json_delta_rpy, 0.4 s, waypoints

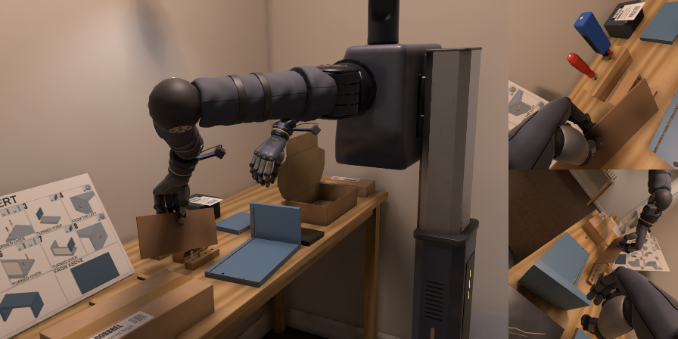R 424 -67 187, 18 3 -98, -7 100 1, 23, tips 15 28 125, 21 66 125, 4 66 126, -12 66 122, -28 69 109. L 480 275 155, -13 12 -98, -95 28 16, 0, tips 16 -39 123, 21 -52 126, 7 -49 124, -12 -46 121, -28 -49 109. Base. Camera -384 1145 569, 56 -79 -23, -82 -57 -4

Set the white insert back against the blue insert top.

{"right": {"position": {"x": 0.0, "y": 0.1, "z": -0.2}, "rotation": {"roll": 0.0, "pitch": 0.0, "yaw": -0.1}, "thumb": {"thumb_x": 0.4, "thumb_y": 0.3, "thumb_z": 0.1}, "index": {"index_x": 0.0, "index_y": 0.1, "index_z": 0.0}, "middle": {"middle_x": -0.3, "middle_y": 0.6, "middle_z": -0.4}, "ring": {"ring_x": 0.0, "ring_y": 0.6, "ring_z": 0.0}, "little": {"little_x": 0.0, "little_y": -0.2, "little_z": 0.0}}, "left": {"position": {"x": -27.1, "y": -92.5, "z": 0.1}, "rotation": {"roll": -3.6, "pitch": -9.6, "yaw": 4.1}, "thumb": {"thumb_x": 3.7, "thumb_y": -34.1, "thumb_z": -19.5}, "index": {"index_x": -3.0, "index_y": 26.0, "index_z": -14.0}, "middle": {"middle_x": -2.0, "middle_y": 10.0, "middle_z": -6.0}, "ring": {"ring_x": 0.8, "ring_y": 3.8, "ring_z": -2.2}, "little": {"little_x": 0.1, "little_y": 0.1, "little_z": 0.0}}, "base": {"forward": -0.1, "left": 0.0, "turn_left": 0.0}}
